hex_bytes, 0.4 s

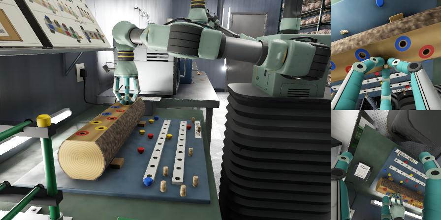R 134 -7 1074, 0 100 0, -10 0 -100, 142, tips 0 -82 147, 71 41 147, -71 41 147. L -141 201 871, 0 100 0, -12 0 99, 11, tips 0 13 146, 11 -6 147, -13 -7 146. Base. Camera 331, 1 26 97, 100 -2 0

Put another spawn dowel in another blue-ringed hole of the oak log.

80080080080080080000080080080080080080080080080073282F7788007FD8F9D1B80085A8018557D08017C47DC801800800800
